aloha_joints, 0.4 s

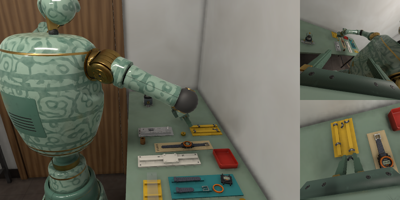R joints 28 70 -49 111 60 -95 -48, 413 -476 861, 26 -44 -86, -86 -51 0, 19. L joints 36 64 -7 118 -68 94 -55, 350 212 1220, -12 -95 -30, -92 -1 39, 110. Torso joints 360. Base. Camera -622 -736 1499, 82 38 -43, 43 -90 0
[0.636, 1.112, -0.126, 2.053, -1.187, 1.649, -0.958, 1.00, 0.494, 1.224, -0.857, 1.935, 1.056, -1.662, -0.839, 0.18, 0.360, 0.000, 0.000, 0.000]

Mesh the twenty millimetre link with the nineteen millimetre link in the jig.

[0.636, 1.112, -0.126, 2.053, -1.187, 1.648, -0.958, 1.00, 0.475, 1.089, -0.918, 2.159, 1.122, -2.054, -0.456, 0.15, 0.360, 0.000, 0.000, 0.000]
